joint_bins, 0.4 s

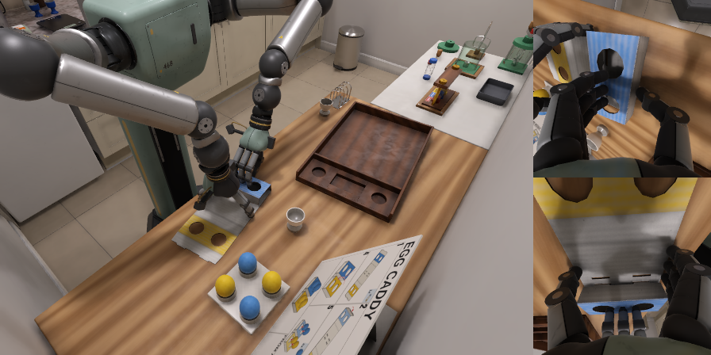R joints -55 138 38 119 -46 16 -25, 456 -217 898, -4 17 -99, -100 -10 2, 122, tips 0 -71 145, 23 69 146, 0 69 147, -23 69 147. L joints 101 16 -108 109 -44 1 98, 451 -117 920, 4 -47 -88, -7 88 -48, 40, tips 0 30 145, 23 -28 146, 0 -28 147, -23 -28 147. Torso joints 708. Base. Camera 845 -617 1579, -38 58 -72, 83 55 0

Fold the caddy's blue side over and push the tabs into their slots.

128 128 128 128 128 128 128 215 128 128 128 128 129 129 128 128 128 128 128 128 128 129 128 129 128 128 127 79 128 128 128 128 128 128 128 128 128 128 128 128 128 128 128 128
